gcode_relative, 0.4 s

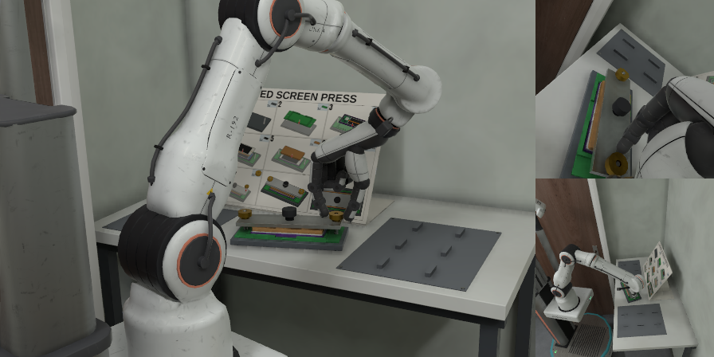R 568 107 67, -1 6 -100, -25 97 6, 16, tips 21 39 177, 23 91 178, 9 63 98, -14 58 88, -31 57 79. Base. Camera -497 -710 519, 70 66 -27, 68 -73 -3

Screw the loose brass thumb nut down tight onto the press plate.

G91 G1 X0.0 Y0.0 Z0.0 A0.0 B0.0 C0.0 S1.2
M100 (thumb) -17.3 11.7 -0.9
M100 (index) 15.8 -11.3 -1.0
